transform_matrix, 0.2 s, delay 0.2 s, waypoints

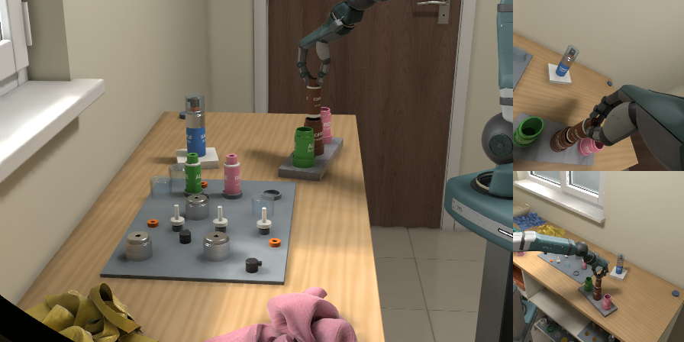R 259 -440 1012, 0 0 -100, 39 -92 0, 15, tips 15 31 124, 24 60 125, 7 62 125. Base. Camera 1145 991 1411, -42 -83 -35, -89 46 -1
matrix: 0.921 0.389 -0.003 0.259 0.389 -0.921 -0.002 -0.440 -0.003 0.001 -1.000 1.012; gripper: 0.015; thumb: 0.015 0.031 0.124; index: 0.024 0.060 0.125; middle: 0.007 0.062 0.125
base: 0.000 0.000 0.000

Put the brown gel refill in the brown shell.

matrix: 0.922 0.388 -0.004 0.259 0.388 -0.922 -0.002 -0.440 -0.004 0.001 -1.000 1.006; gripper: 0.001; thumb: 0.017 0.049 0.119; index: 0.023 0.052 0.122; middle: 0.006 0.052 0.121
base: 0.001 0.000 0.000
